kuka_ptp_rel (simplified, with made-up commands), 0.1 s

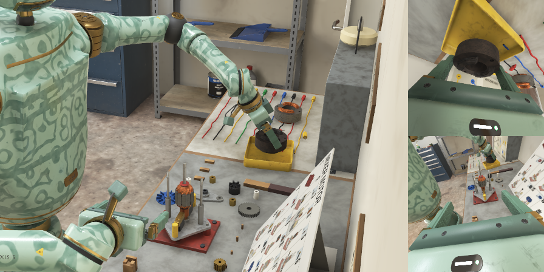R joints 60 72 -63 102 -50 75 -111, 433 -223 211, -4 95 -30, 100 4 0, 110. L joints 86 65 -98 97 69 -72 -82, 564 441 74, 45 26 -85, -51 86 -1, 94. Torso joints 302. Base. Camera 818 -995 823, -27 84 -46, 95 32 2

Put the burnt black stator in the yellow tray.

R: PTP_REL {A1 -0.02, A2 0.03, A3 0.00, A4 -0.01, A5 0.03, A6 0.03, A7 -0.06}
L: PTP_REL {A1 -0.79, A2 -0.33, A3 -0.16, A4 -0.28, A5 -1.00, A6 0.67, A7 0.51}
L: GRIP(74.0)
